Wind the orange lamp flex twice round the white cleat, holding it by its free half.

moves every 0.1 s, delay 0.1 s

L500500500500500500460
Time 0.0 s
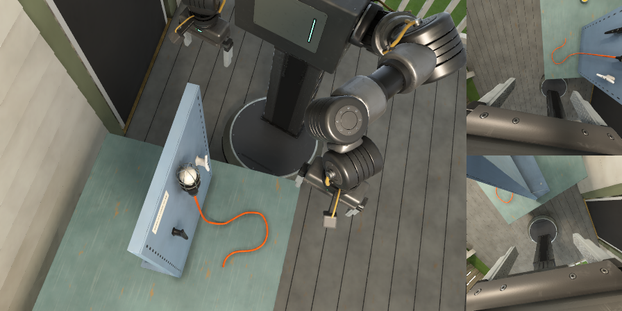C569 R482717409500600500415500552110e455632470 L547709311500600500415500553110e585648362

R497500501500501500500 L499505501500502500460
R493499501500503500500e493503501 L498514502500504500460e513501496
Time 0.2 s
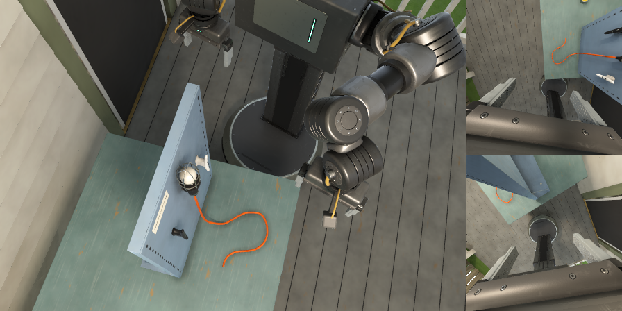C569 R482717409500600500415500552110e455632470 L547709311500600500415500553102e585648362

R484499503499507500500e483507502 L496528505499507501460e523505491
R474499504499512500500e473512503 L494540507498511501469
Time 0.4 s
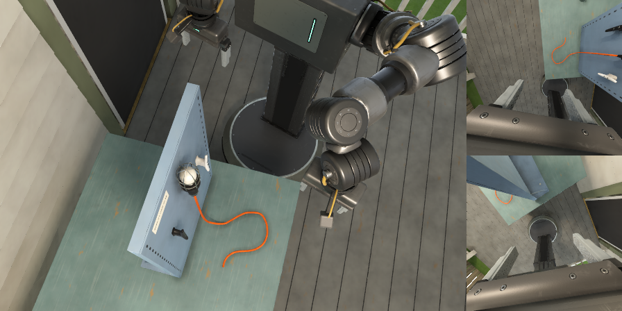C569 R479717409500600500417500555110e452633471 L547714312500600500418500557066e589648361

R463500508499517500500e470513508 L492553509498514502500
R455500511500520500500e467514511 L490561510498517502500
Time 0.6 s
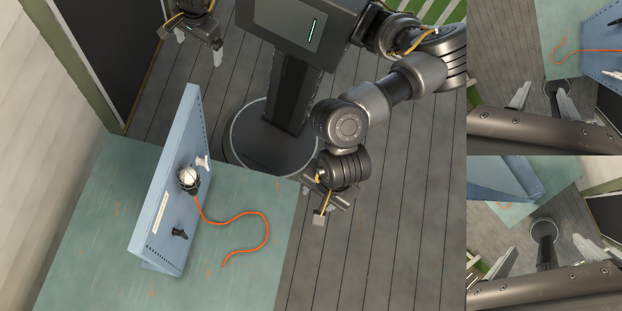C569 R473717410500600499423501564110e446636472 L545724314499600498423500564049e594652357

R450503515501523501500e467515515 L489566511498518502500e519533470
R448505519501524501500e471515519 L489568512498519502500e513538470
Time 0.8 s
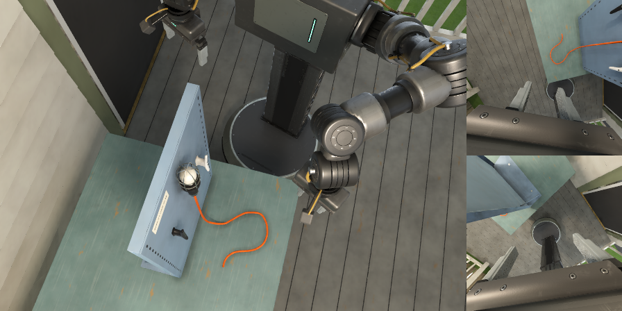C569 R464717413500600499433501575110e440639475 L543737316498600497431500573049e598657351

R450507523502524500500e477512522 L490568512499519503500e510545469
R454507525503523500500 L490568512499519503500e505545471
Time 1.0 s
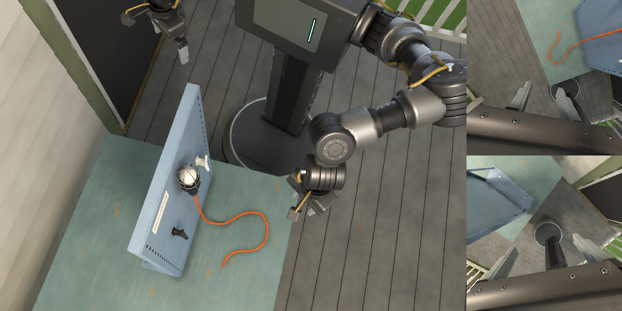C569 R454719417500600500446500584110e435642479 L541750318496600497441500581049e600666345

R461508525503520500500 L490567512499518503500e501545474
R466508523503518500500 L490569512499518503500e497548476
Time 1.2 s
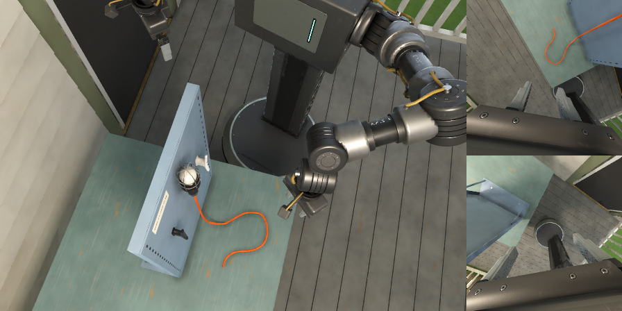C569 R447720420501600502456499590110e433643481 L540759320494600496449500586049e600670343

R475507519503513500500 L490568512499518503500
R483505513502509500500 L490568512499519503500
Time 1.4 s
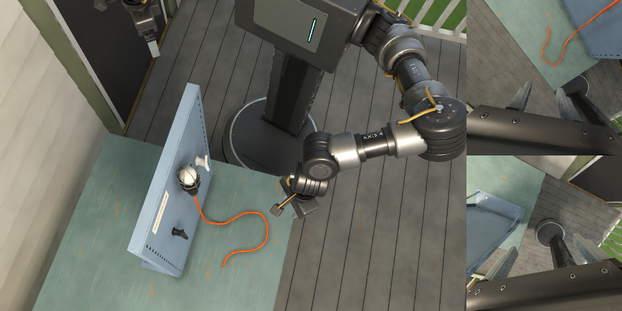C569 R440721426502600504468497595110e428645486 L537776323492600497462500593049e599683336

R491503508501505501500 L490568512499519503500
L491568512499519503500
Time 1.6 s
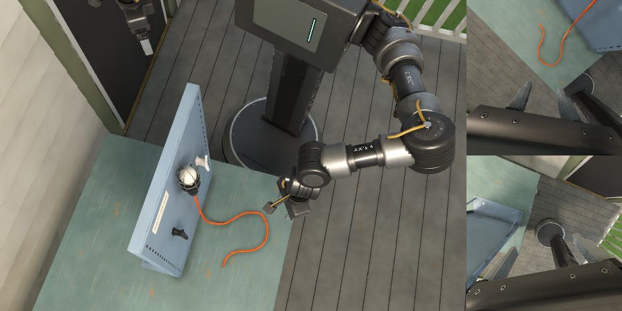C569 R438722427502600504472496596110e427646488 L535789325489599498474500597049e597692333

L491568512499519503500
R501500500501500500500 L490569513499519503500e489554492
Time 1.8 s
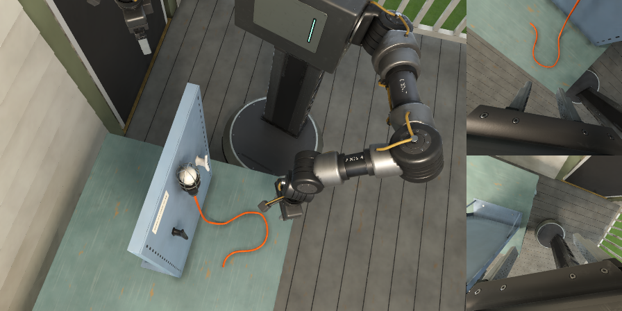C569 R438722428501600504472496596110e427646488 L533802328487599499487500599049e594701331

L489568512500518503500e491556494
Re500500498 L489569512500518503500e491560498
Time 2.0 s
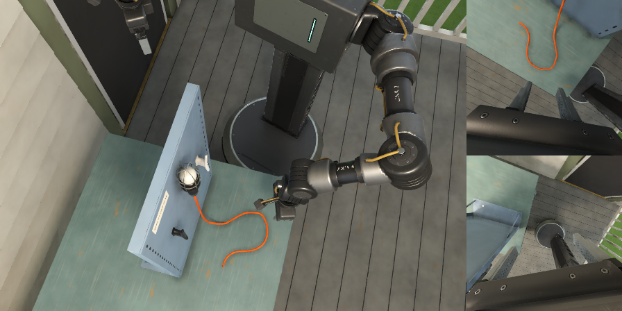C569 R438722428501600505472495596110e428646487 L531815330485599500499500600049e592712330

L490568512500518503500
L490568513500519503500
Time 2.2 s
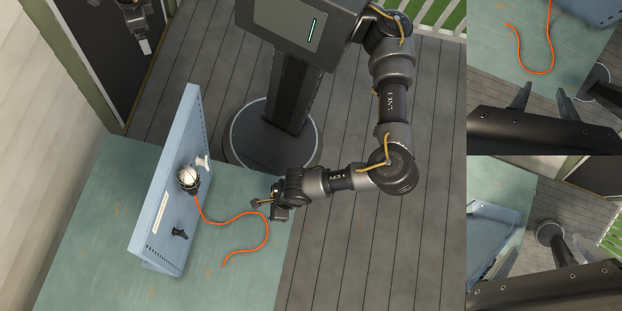C569 R438722427501600505472495596110e427646487 L529829332484599502511499599049e590723330

L491563512500518503500
L492557511500516503500e488548510
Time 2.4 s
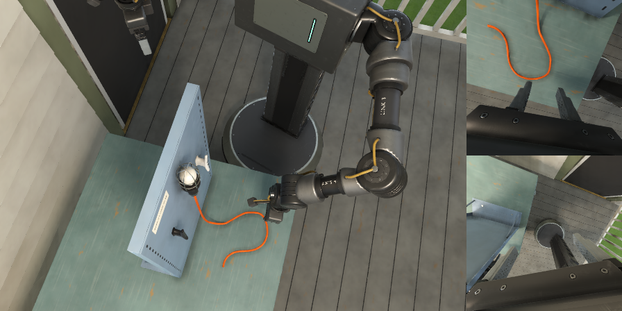C569 R438722427501600505472495596110e427646487 L527841335482598505523499597049e586733332

L493546508500513502500
L495535506500510502500
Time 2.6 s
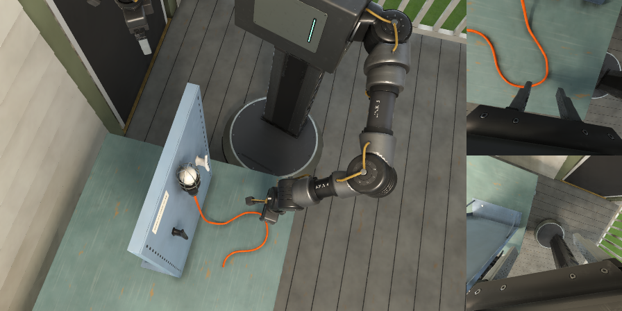C569 R438722428501600505472495596110e427646487 L526849336482598506530500595049e585737333

L496520503
L499510502500502501500
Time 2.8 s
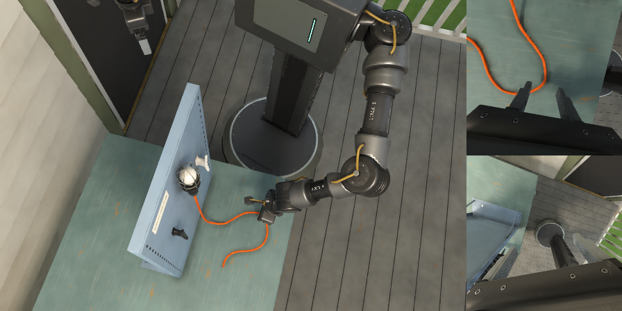C569 R438722427501600505472495596110e427646487 L525856337481598508537500593049e583745335

hold
hold
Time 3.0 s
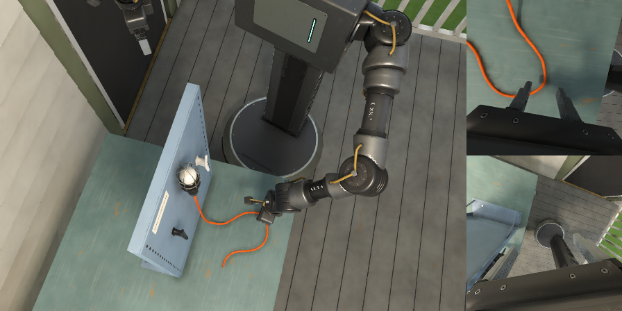C569 R438722427501600505472495596110e427646487 L525857337481598508537500593049e583745335

hold
L499513500500502500500
L498526501500504500500
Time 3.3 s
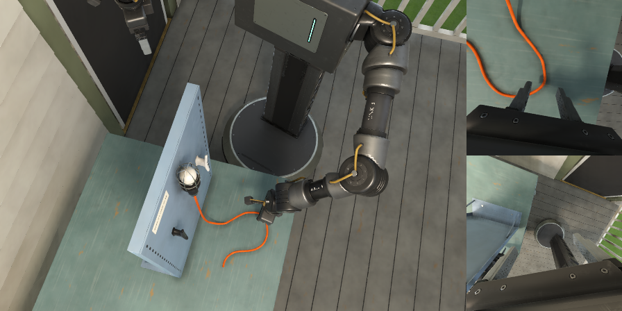C569 R438722428501600505472495596110e427646487 L525857337481598508537500593049e583746336

L497531502
L497523501
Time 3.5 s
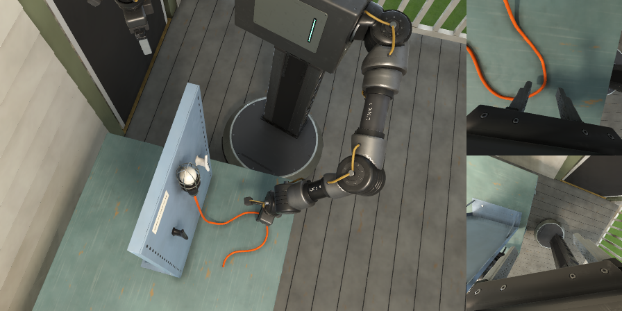C569 R438722428501600505472495596110e427646487 L524863338481598509540500592049e580751338

L498512501
hold
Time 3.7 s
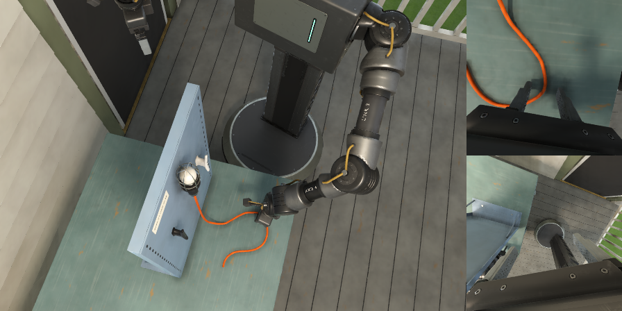C569 R438722427501600505472495596110e427646487 L524866338481598509540500591049e579752339

hold
L500501500500500500460
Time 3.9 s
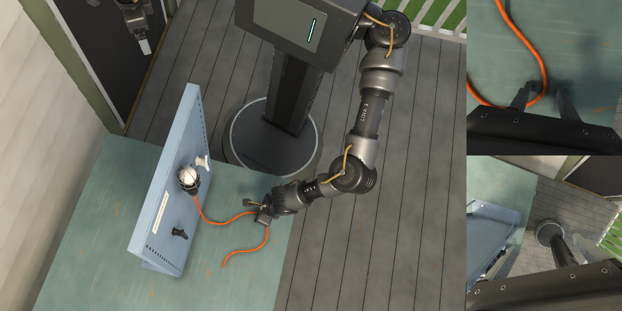C569 R438722428501600505472495596110e427646487 L524867338481598508540500592049e579753339

L500502500500500500460
L500502500500500500460
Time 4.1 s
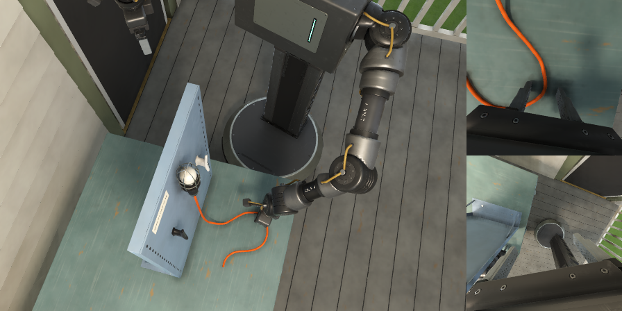C569 R438722428501600505472495596110e427646487 L524867338481598508540500592042e579754339

L500501501500500500460
L501501501500500500471
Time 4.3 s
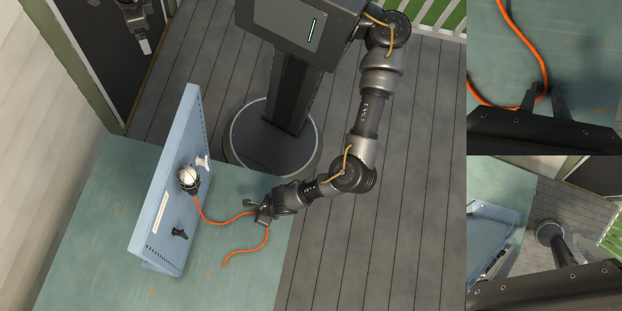C569 R438722428501600505472495596110e427646487 L524867338481598508540500592013e579754339

hold
hold
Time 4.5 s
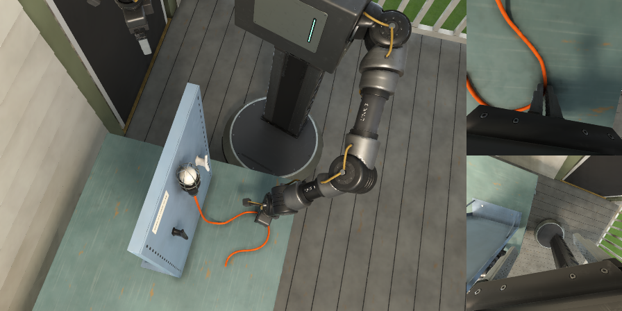C569 R438722428501600505472495596110e427646487 L524867338481598508540500591006e579754339

hold
hold
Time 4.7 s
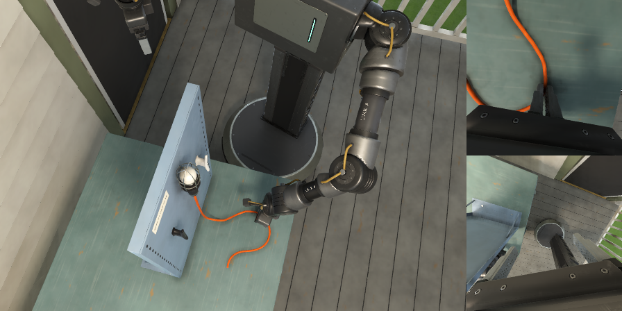C569 R438722428501600505472495596110e427646487 L524867338481598508540500592006e579754339

L500482500
L498463502e507471487
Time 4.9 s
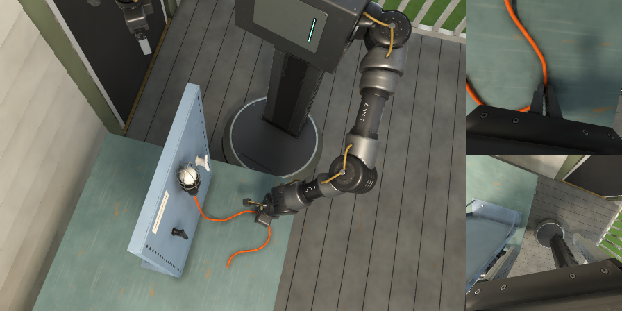C569 R438722428501600505472495596110e427646487 L524866338481598509540500592006e579753339

L491449512499499501500e506462485
L485451525499498501500
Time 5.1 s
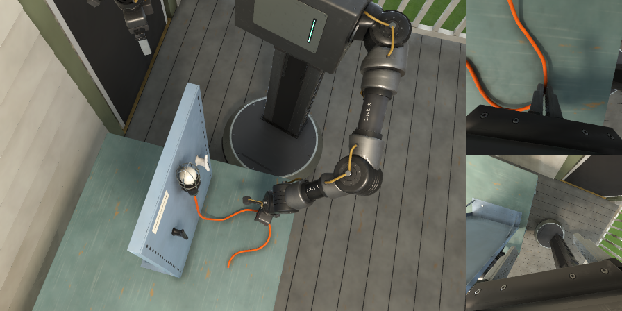C569 R438722427501600505472495596110e428646487 L523859338481598508540501592006e581749337

L478453535498497502500
L475456538498497502500
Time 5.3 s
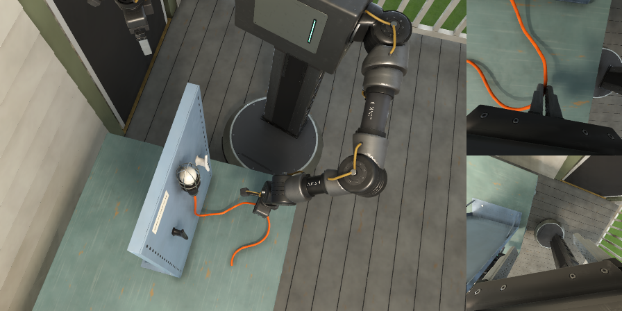C569 R438722428501600505472495596110e428646487 L519847346479598506538503593006e581740334

L473458541498497502500
L473459541498497502500e474478503
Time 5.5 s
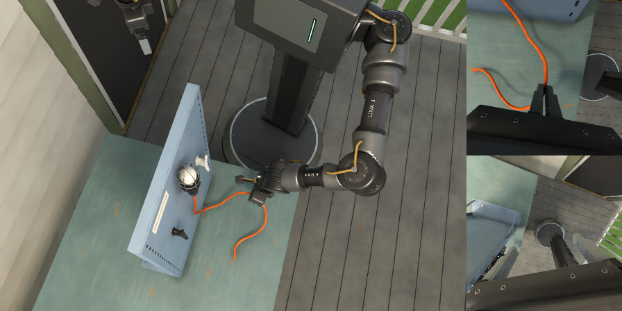C569 R438722428501600505472495596110e428646487 L514839354478597504536504593006e577736334

L473458541498496502500e470477505
L474457541498496502500e466475508
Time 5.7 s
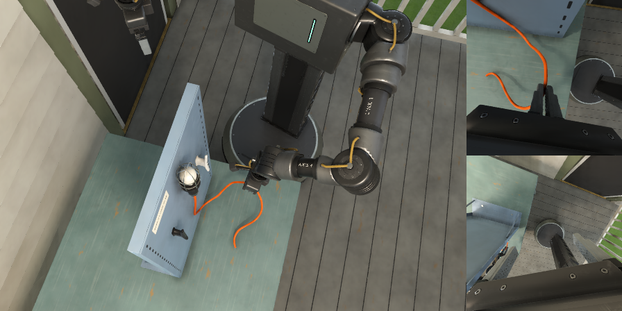C569 R438722427501600505472495596110e428646487 L509831361476597502533506594006e572732335

L475455540498497502500e465473510
L476452537498497502500e465468511
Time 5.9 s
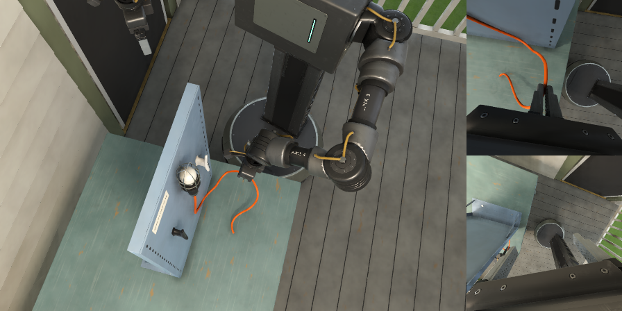C569 R438722427501600505472495596110e428646487 L505825367475597500531508595006e569730336

Re500501500 L479449530498498502500e467462513
L481445525497498501500
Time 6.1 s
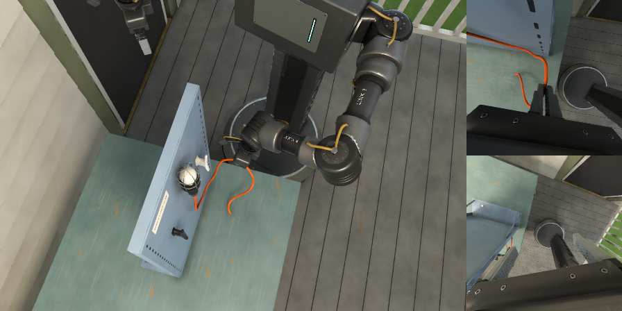C569 R438722428501600505472495596110e427646487 L500813375474596498529510595006e558720339

L483442522497499501500
L484441522497499501500
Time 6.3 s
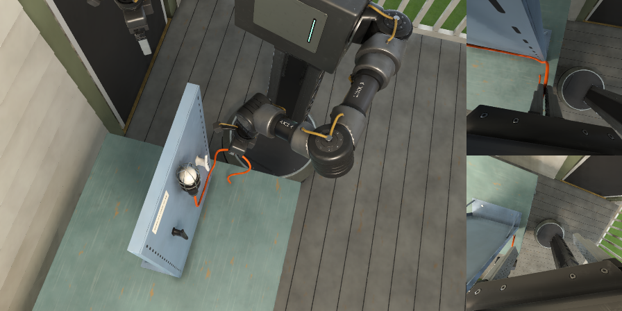C569 R438722427501600505472495596110e427646487 L497805378473596496528512595006e556715341

L484441521497499501500
L484440520497499501500e484449522
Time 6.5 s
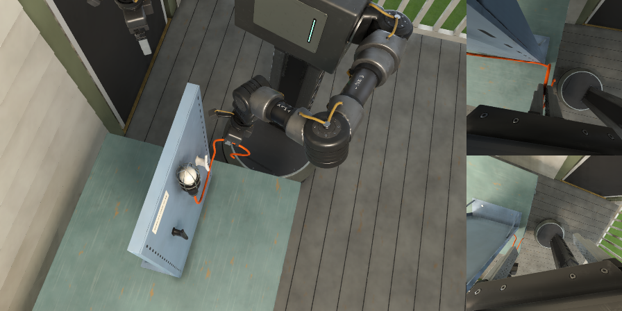C569 R438722427501600505472495596110e428646487 L493791383473596493527515595006e549702346

L486439515497499501500e492448521
L488437509497499502500e500447520
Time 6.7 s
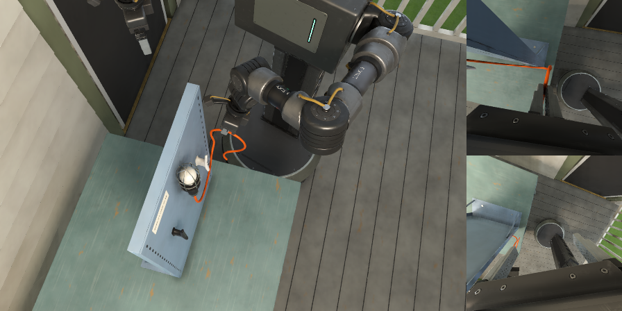C569 R438722428501600505472495596110e428646487 L491782386472596491527516595006e548697348

L490437504497500501500e507443522
L490436502496500501500e511440525
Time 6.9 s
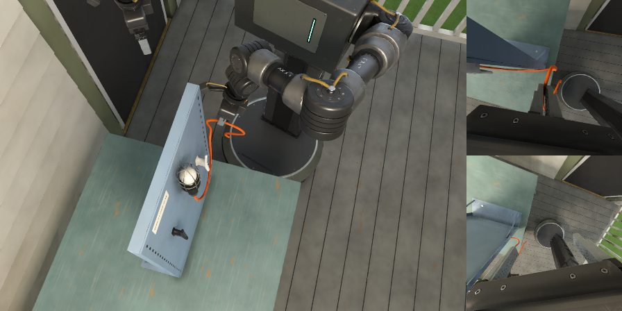C569 R438722428501600505472495596110e428646487 L489770387472595489526519595006e547687352

L490435502496501501500e513445526
L491436503496501502500e514454524
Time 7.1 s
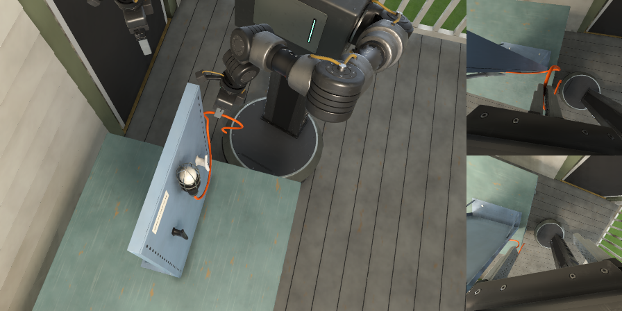C569 R438722427501600505472495596110e428646487 L487758388471595486526521594006e549675357

L491435503496501502500e516458524
L492436502496501502500e519454531
